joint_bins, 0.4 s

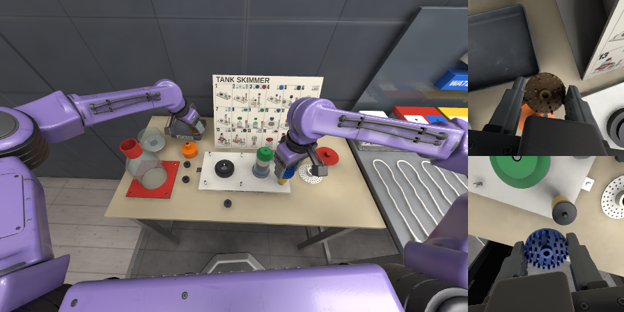R joints 111 58 78 128 -43 -108 78, 386 -179 939, 0 -1 -100, 42 -91 1, 50. L joints 112 29 56 79 -52 -61 23, 641 130 888, 28 -21 -94, -58 -82 1, 51. Torso joints 679. Base. Head -3 54. Camera 123 -4 1385, 59 -3 -81, -5 -100 0

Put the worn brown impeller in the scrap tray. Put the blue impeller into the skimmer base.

119 55 138 72 131 133 142 108 95 106 147 38 157 101 73 111 129 128 128 128 128 128
